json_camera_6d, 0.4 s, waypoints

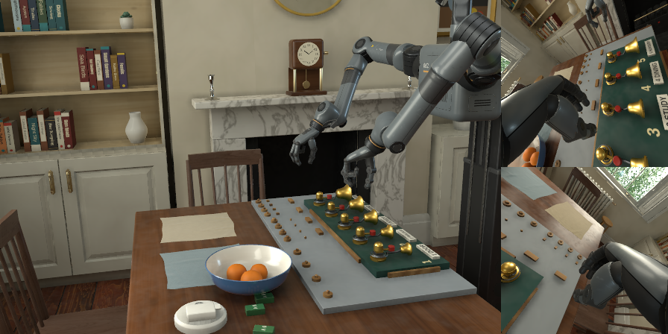R 219 -25 2033, 4 97 24, -98 9 -18, 31, tips 17 23 123, 26 71 125, 6 71 124, -13 40 67. L 347 51 1591, 3 97 24, 72 15 -68, 36, tips 17 -20 124, 26 -73 125, 6 -72 125, -13 -40 66. Base. Camera 654, -3 -97 -24
{"right": {"position": [0.219, -0.025, 2.033], "rotation": [0.197, 0.230, -0.953, -0.980, 0.086, -0.182], "gripper": 0.031, "thumb": [0.017, 0.023, 0.123], "index": [0.026, 0.071, 0.125], "middle": [0.006, 0.071, 0.124], "ring": [-0.013, 0.040, 0.067]}, "left": {"position": [0.347, 0.051, 1.591], "rotation": [0.691, -0.193, 0.697, 0.722, 0.147, -0.676], "gripper": 0.036, "thumb": [0.017, -0.020, 0.124], "index": [0.026, -0.073, 0.125], "middle": [0.006, -0.072, 0.125], "ring": [-0.013, -0.040, 0.066]}, "base": [0.000, 0.000, 0.000]}

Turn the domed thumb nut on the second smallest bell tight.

{"right": {"position": [0.219, -0.025, 2.033], "rotation": [0.198, 0.230, -0.953, -0.979, 0.086, -0.182], "gripper": 0.031, "thumb": [0.017, 0.023, 0.123], "index": [0.026, 0.071, 0.124], "middle": [0.006, 0.071, 0.124], "ring": [-0.013, 0.040, 0.067]}, "left": {"position": [0.348, 0.047, 1.585], "rotation": [0.532, -0.218, 0.818, 0.846, 0.105, -0.523], "gripper": 0.035, "thumb": [0.017, -0.020, 0.124], "index": [0.026, -0.072, 0.125], "middle": [0.006, -0.072, 0.125], "ring": [-0.013, -0.040, 0.066]}, "base": [0.000, 0.000, 0.000]}
